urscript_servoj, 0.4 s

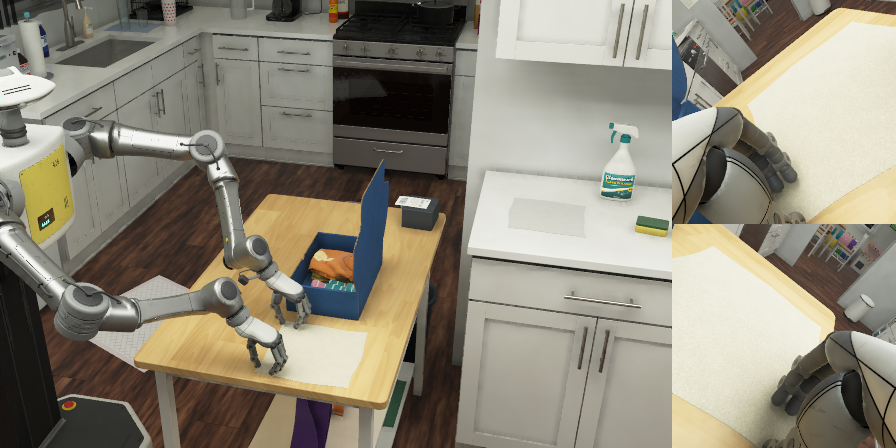R joints 59 37 -76 82 32 -59 77, 762 -141 16, 0 0 -100, 100 -5 0, 31, tips 14 26 134, 25 73 135, 6 73 135, -11 71 131. L joints 86 28 -120 78 43 -37 105, 769 59 16, 0 0 -100, -100 5 0, 27, tips 15 -28 134, 25 -72 135, 7 -71 135, -11 -72 131. Torso joints 740. Base. Camera 1273 -1701 1245, -18 87 -45, 98 21 0
servoj([1.0210, 0.6393, -1.3276, 1.4373, 0.5527, -1.0359, 1.3382]) # right
rq_move(180) # right
set_thumb([0.014, 0.026, 0.134]) # right
set_index([0.025, 0.073, 0.135]) # right
set_middle([0.006, 0.073, 0.135]) # right
set_ring([-0.011, 0.071, 0.131]) # right
servoj([1.4971, 0.4899, -2.0958, 1.3614, 0.7524, -0.6526, 1.8305]) # left
rq_move(189) # left
set_thumb([0.015, -0.028, 0.134]) # left
set_index([0.025, -0.072, 0.135]) # left
set_middle([0.007, -0.071, 0.135]) # left
set_ring([-0.011, -0.072, 0.131]) # left
set_torso([0.740])
set_base([0.000, 0.000, 0.0000])

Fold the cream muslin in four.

servoj([1.0266, 0.6268, -1.3277, 1.4019, 0.5613, -1.0188, 1.3238]) # right
rq_move(213) # right
set_thumb([0.016, 0.033, 0.134]) # right
set_index([0.025, 0.066, 0.135]) # right
set_middle([0.006, 0.066, 0.135]) # right
set_ring([-0.011, 0.063, 0.131]) # right
servoj([1.4934, 0.4755, -2.0957, 1.3294, 0.7769, -0.6452, 1.8134]) # left
rq_move(217) # left
set_thumb([0.016, -0.033, 0.134]) # left
set_index([0.025, -0.064, 0.135]) # left
set_middle([0.007, -0.065, 0.135]) # left
set_ring([-0.011, -0.064, 0.131]) # left
